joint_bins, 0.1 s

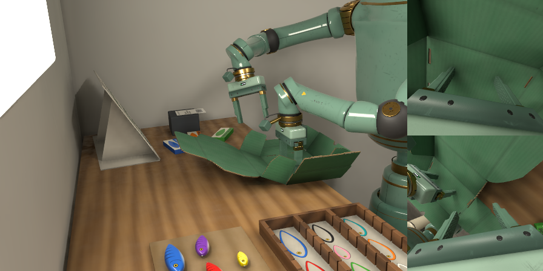R joints 80 41 -81 97 118 -91 31, 487 -141 125, -5 32 -95, 74 -62 -25, 78. L joints 52 11 -64 90 90 -126 106, 438 28 15, 0 0 -100, -3 -100 0, 89. Torso joints 338. Base. Camera 945 1111 466, -22 -93 -28, -97 25 -7

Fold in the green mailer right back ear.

131 120 125 124 130 117 117 215 128 128 128 128 128 128 128 209 128 128 128 128
